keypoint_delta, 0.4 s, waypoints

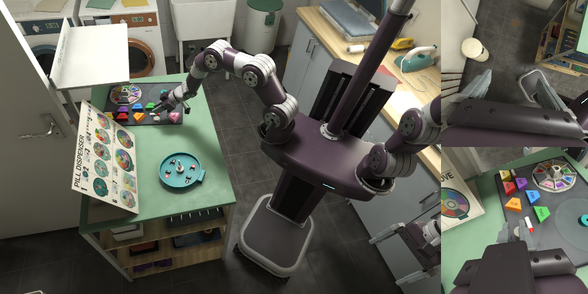R -275 917 943, -75 65 9, 7 -5 100, 21. L 462 701 194, -42 90 -13, -31 -1 95, 94. Base. Camera 1009, 3 79 62, 100 -4 0

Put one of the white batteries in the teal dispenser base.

R467515554521514465509519465 L500500500499500500500500500 B500500500
